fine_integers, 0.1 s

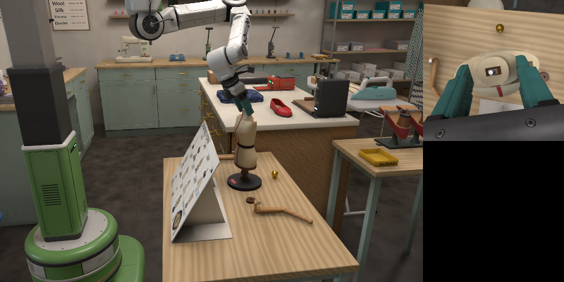R 688 -143 318, 48 13 -87, 26 -97 0, 54. Base. Camera 382 -1341 654, 13 93 -35, 99 -15 -1
68812,-14253,31807,-29470,-3901,-7863,5370,0,0,0

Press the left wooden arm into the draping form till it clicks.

68287,-14439,32969,-29472,-3898,-7855,5370,9,11,0
